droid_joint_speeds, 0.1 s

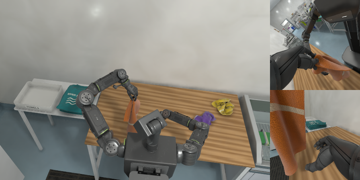R joints 65 31 -91 82 117 -35 -6, 490 5 196, -46 47 -75, 71 71 0, 59, tips 13 3 104, 18 75 106, 3 75 105, -11 75 102, -24 77 91. L joints 129 42 -120 91 154 -77 -75, 466 121 507, 0 0 -100, 35 94 0, 0, tips 20 -50 100, 16 -61 105, 4 -33 102, -11 -45 102, -24 -47 92. Torso joints 870. Base. Camera -552 45 1651, 69 4 -72, 9 -100 3

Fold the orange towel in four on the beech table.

[-0.05, -0.45, 0.14, -0.60, 0.13, -0.51, -0.57, 0.27, 0.000, 0.000, 0.000, 0.000, 0.000, 0.000, 0.000, 0.000, 0.000, 0.000, 0.000, 0.000, 0.000, 0.000, 0.000, 0.01, 0.05, 0.07, 0.15, -0.04, 0.06, 0.12, 1.00, 0.000, 0.000, 0.000, 0.000, 0.000, 0.000, 0.000, 0.000, 0.000, 0.000, 0.000, 0.000, 0.000, 0.000, 0.000, 0.000, 0.000, 0.000, 0.00]
